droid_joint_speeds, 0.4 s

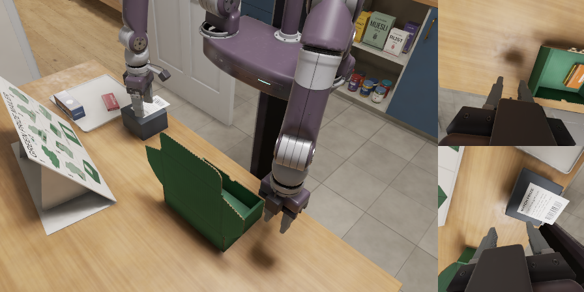R joints 7 24 31 113 3 12 50, 362 -224 963, 0 1 -100, -87 -50 0, 64. L joints 22 36 22 99 0 22 -22, 418 331 955, 0 0 -100, -1 -100 0, 34. Torso joints 812. Base. Camera 864 532 1617, -55 -48 -68, -68 73 3

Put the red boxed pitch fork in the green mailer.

[0.87, 0.17, -0.06, -0.25, 0.05, 0.14, -0.01, 0.32, 0.00, 0.00, 0.00, 0.00, 0.00, 0.00, 0.00, 0.64, 0.000, 0.000, 0.000, 0.000]
